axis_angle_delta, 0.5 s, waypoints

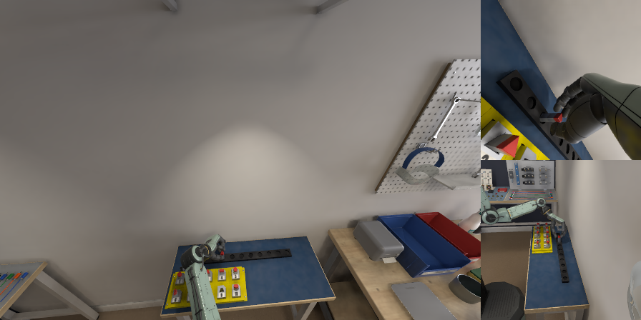R 598 58 47, 0 -50 -86, 100 0 0, 21, tips 20 36 149, 31 76 150, 8 76 150, -13 49 79. Base. Head -5 31. Camera 120 -7 921, 85 -7 -52, -8 -100 0

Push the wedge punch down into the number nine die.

position: 0.0 0.0 -1.0; rotation: 0.28 -0.81 0.51 0.2; gripper: 0.4; thumb: 0.0 0.7 0.0; index: 0.0 -1.2 0.0; middle: 0.0 -0.6 0.0; ring: 0.0 0.0 0.0
base: 0.0 0.0 0.0
